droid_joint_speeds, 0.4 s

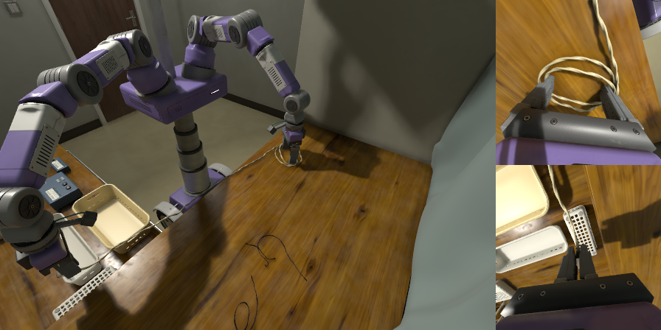R joints 53 67 1 32 -16 64 52, 396 -668 48, -1 -4 -100, 98 -17 0, 11. L joints -23 80 -32 63 18 45 48, 570 65 12, 0 0 -100, -72 70 0, 88. Torso joints 343. Camera 867 -599 579, -45 59 -66, 80 61 0

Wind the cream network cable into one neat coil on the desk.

[0.01, 0.00, 0.04, 0.02, 0.05, 0.06, -0.02, 1.00, 0.20, -0.10, 0.41, 0.00, -0.59, -0.05, -1.66, 0.06, 0.000]
